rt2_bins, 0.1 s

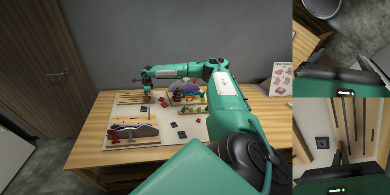R 625 -394 77, 0 1 -100, 87 -50 0, 6. L 432 364 255, 0 0 -100, 0 100 0, 110. Base. Head -34 39. Camera 125 -48 565, 64 -44 -63, -57 -82 0

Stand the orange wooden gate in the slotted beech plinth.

0 128 128 128 128 128 128 255 128 128 128 128 128 128 0 128 128 128 128 128
